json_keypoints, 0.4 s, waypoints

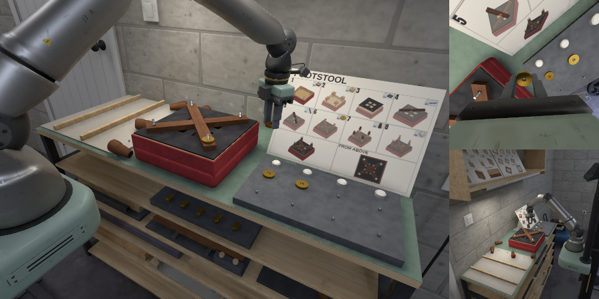R 591 -285 144, 0 0 -100, -57 -82 0, 32. Base. Camera -92 -505 457, 75 42 -51, 49 -87 2
{"arm": {"points": [591.0, -285.1, 264.1, 605.6, -264.0, 144.0, 575.7, -307.0, 144.2]}, "base": [0.0, 0.0, 0.000]}

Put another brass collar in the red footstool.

{"arm": {"points": [625.5, -200.7, 290.5, 637.3, -183.3, 170.5, 613.1, -218.3, 170.6]}}
